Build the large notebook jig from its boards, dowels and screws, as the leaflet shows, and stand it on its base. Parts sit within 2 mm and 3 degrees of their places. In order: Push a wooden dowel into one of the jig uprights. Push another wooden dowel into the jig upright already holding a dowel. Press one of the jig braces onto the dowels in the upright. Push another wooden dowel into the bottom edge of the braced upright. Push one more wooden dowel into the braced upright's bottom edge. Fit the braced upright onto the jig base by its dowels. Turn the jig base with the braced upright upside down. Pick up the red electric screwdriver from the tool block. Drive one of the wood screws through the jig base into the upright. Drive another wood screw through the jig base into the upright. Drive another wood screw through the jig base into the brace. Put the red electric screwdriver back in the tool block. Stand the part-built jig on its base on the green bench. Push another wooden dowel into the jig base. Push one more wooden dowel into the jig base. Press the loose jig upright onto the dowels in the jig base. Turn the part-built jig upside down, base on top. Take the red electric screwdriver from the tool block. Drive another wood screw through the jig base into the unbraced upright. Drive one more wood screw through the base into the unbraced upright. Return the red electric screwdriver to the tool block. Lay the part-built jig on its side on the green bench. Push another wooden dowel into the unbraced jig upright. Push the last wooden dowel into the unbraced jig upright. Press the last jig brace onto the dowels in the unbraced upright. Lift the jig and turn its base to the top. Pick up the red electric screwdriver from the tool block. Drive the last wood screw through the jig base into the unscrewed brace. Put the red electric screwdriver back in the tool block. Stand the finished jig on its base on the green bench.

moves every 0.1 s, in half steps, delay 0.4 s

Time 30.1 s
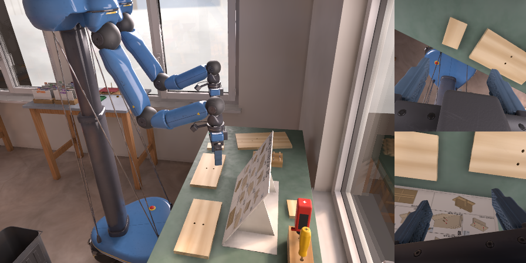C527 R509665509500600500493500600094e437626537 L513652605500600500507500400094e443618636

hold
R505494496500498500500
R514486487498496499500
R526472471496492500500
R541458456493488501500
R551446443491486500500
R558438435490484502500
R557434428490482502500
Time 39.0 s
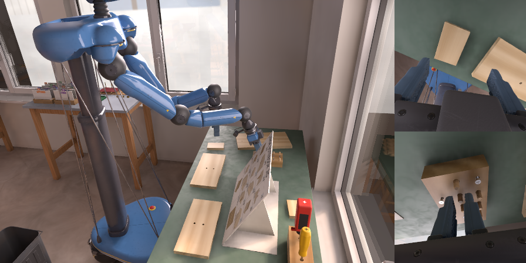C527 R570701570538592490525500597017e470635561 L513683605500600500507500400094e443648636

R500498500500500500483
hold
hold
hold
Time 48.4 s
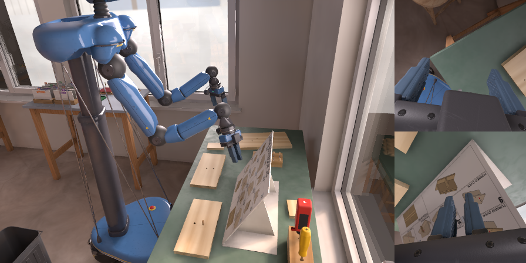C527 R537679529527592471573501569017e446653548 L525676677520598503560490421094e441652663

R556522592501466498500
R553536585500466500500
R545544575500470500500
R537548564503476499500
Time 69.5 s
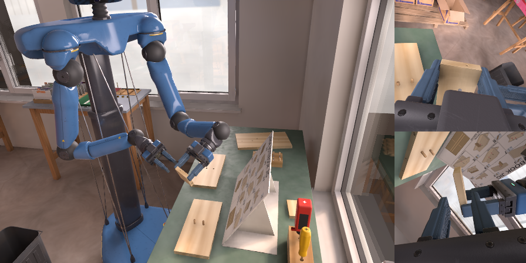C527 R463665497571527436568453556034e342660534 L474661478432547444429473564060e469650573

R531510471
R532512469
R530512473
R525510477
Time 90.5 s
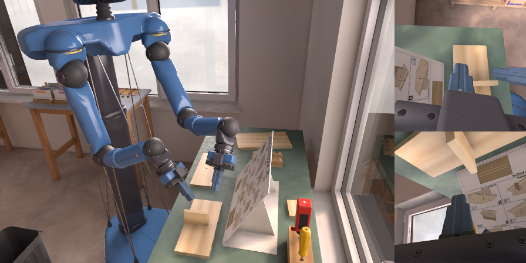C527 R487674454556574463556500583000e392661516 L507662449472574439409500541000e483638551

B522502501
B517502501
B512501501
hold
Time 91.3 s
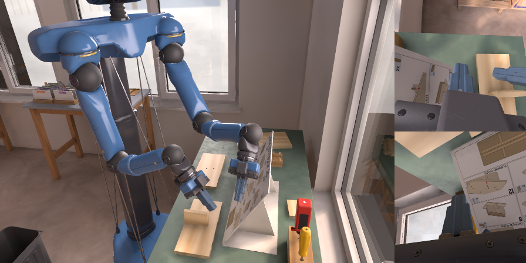C527 R503675443556574463555500583000e407661504 L523662438472574439409499540000e497637540

hold
hold
hold
hold
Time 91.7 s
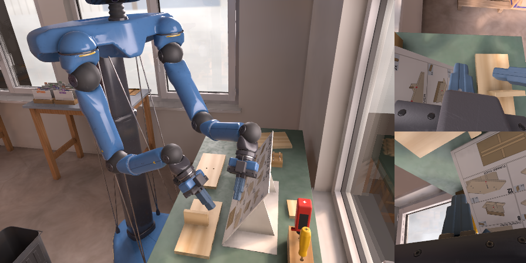C527 R502674444556574463555500583000e407661505 L522662439473574439409500540000e497637540

R486498493502504501500 L491502504503506495534
R472500481504508505500 L484510510505512489500
R449502463510512507500 L472520515510522480500
R431502447513518509500 L461530523513532471500
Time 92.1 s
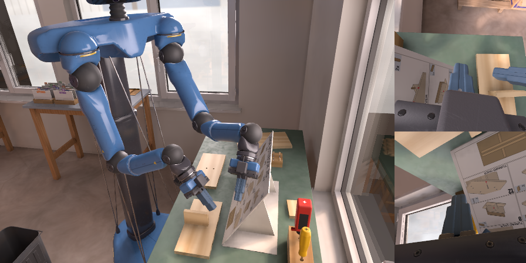C527 R502674443556574463555500583000e407661504 L523662438473574439409499540000e497637540

R416502437516522513500 L452534527516538463500
R407502432518526514500 L449536530519542458500
R405502431518526514500 L448536532521544459500
R405502431517526515500 L448538532521544459500
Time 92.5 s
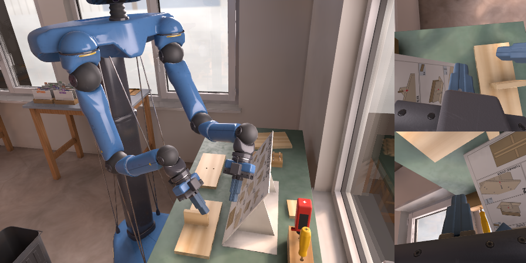C527 R492675435549579463563497578000e406660502 L517666442475582449417509555012e494639539

R405502431517526515500 L450536528519544458500
R404502433518526514500 L451536529521544459500
R404500433518526514500 L451534529521544459500
R406500434515526514500 L451534529519544458500
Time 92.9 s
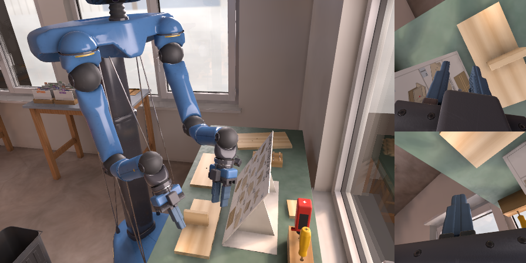C527 R471675420533588467577495564000e406659495 L505675448489594468445521581034e484642539

R413500438515524514500 L451532529518544460500
R424500446514520512500 L452532527520542461500
R446500461509516509500 L457528523519538463500
R464500477505510507500 L463524519515534467500
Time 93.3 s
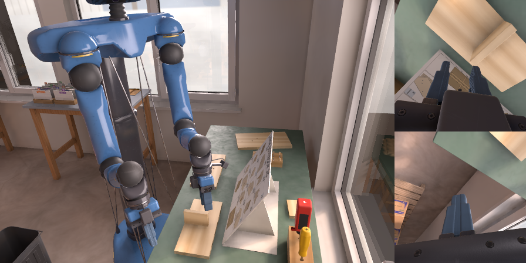C527 R450676405518595474588496546000e406655483 L494683455513598483483519597034e473645541

R483498489 L472518515510526476500
L483510511507516486500
R502498501500500500500 L493504505
R502500501 L499502502501502498500
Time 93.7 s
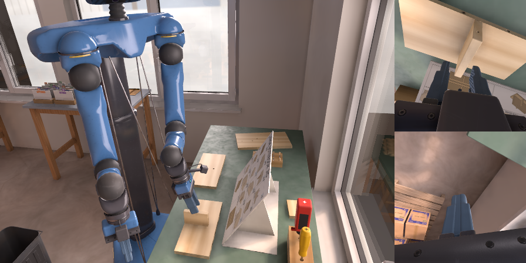C527 R437676395508598481594499535000e405652475 L485689460536593489517505598034e464649545

hold
hold
hold
hold
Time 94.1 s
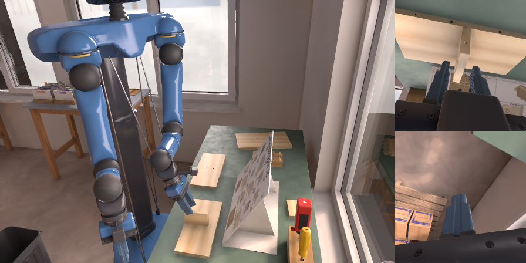C527 R436676395508598481594500535000e405651474 L482690461541590489524500597034e461650546

R501498503 L500498500
R501496503 L500496500
hold
hold
hold
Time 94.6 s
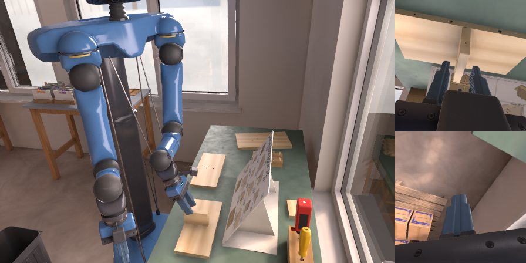C527 R436676395508598481594500535000e405651474 L482690461541590489524500597034e462650546

L502506501
L506512501
L509518500
L512524499499498502500
L512526499
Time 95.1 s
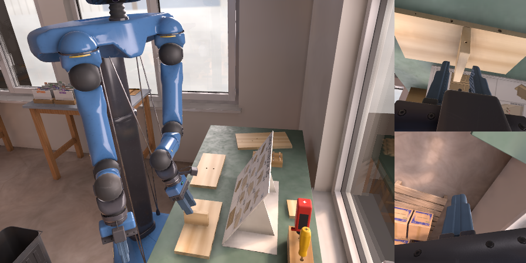C527 R436676395508598481594500535000e405651474 L482690461541590489524500597034e462650546

L510522498
L510520498
L511522497
L511522497
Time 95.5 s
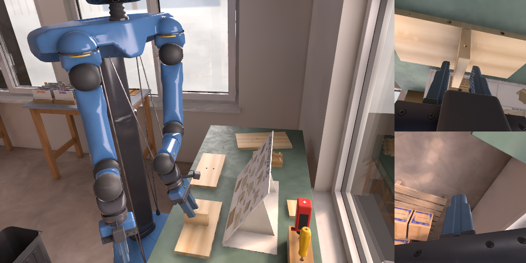C527 R436676395508598481594500535000e405651474 L485696461541591490523501597034e463650547

L510520498
L510520498
L510520498
L505514498
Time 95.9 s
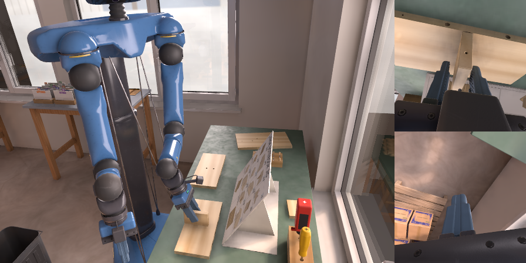C527 R436675395508598481594500535000e405651474 L487701460541591490523501597034e463650546

L503508499
L503504499
hold
hold
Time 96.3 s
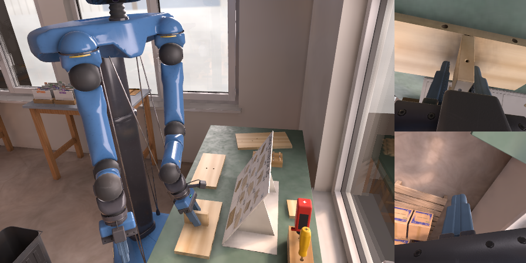C527 R436676395508598481594500535000e405651474 L489705460541591490523501597034e464650546

L500500500500500500466
hold
hold
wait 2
L499498502
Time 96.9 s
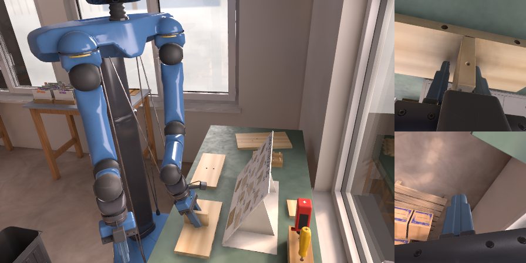C527 R436676395508598481594500535000e405651474 L489706460541591490523501597034e464649546

hold
hold
R500484500493500496500 L500492500
R501464498485500495500 L500486500
R501436494473500491500 L499472502500502500500
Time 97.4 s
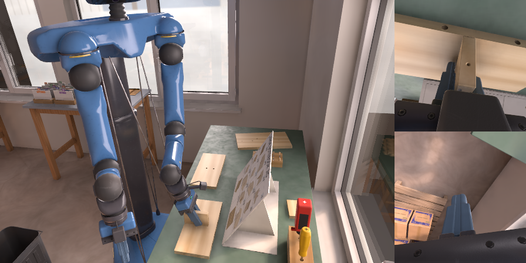C527 R436676395508598481594500535000e405651474 L489706460541591490523501597018e464649546

R503408490464500486500 L495462509500506500500
R503390490457500483500 L486450522500516500500
R503382490453500483500 L479442537501528498500
R502384492453500483500 L468436553501540498500
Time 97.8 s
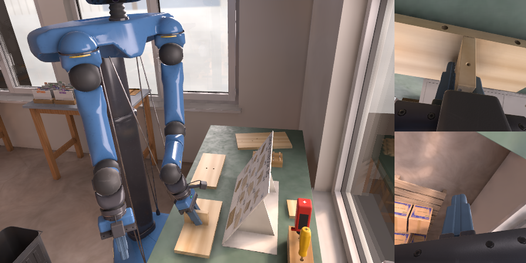C527 R437668394512595470594499535000e405653476 L489703460540591490524500597018e464650546

R503398495459500484500 L460434565500550500500
R503424495471500487500 L459436567500552500500
R502452496481500493500 L465444561500548500500
R501478498490500497500 L474460543500536500500
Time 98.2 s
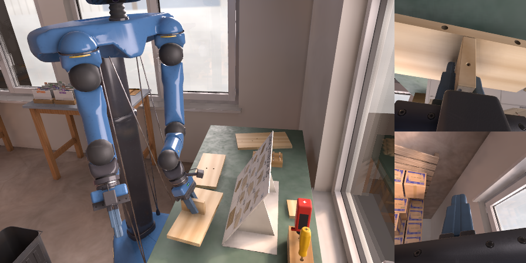C527 R437643392524576440594499535000e403655480 L485691467538591482544500590018e463655556

R501494498 L484476528501522498500
L491488513501510498500
hold
hold
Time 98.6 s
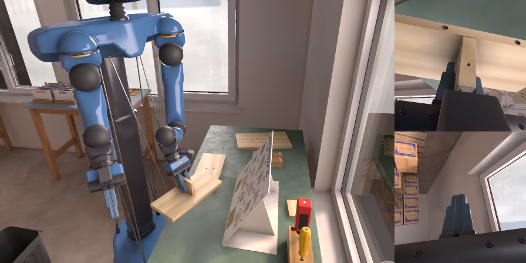C527 R438631392528564429593499536000e403655481 L477679480529591469572501569018e463660570

hold
hold
B500500504
B500500512
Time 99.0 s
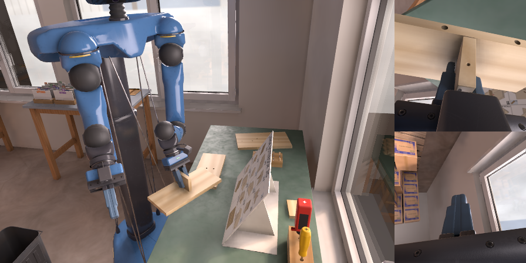C527 R438631391528564429593499536000e403655481 L476678482528591469575500566018e463660572

B500500520
B500501528
B499501535
B499501543
B499500550
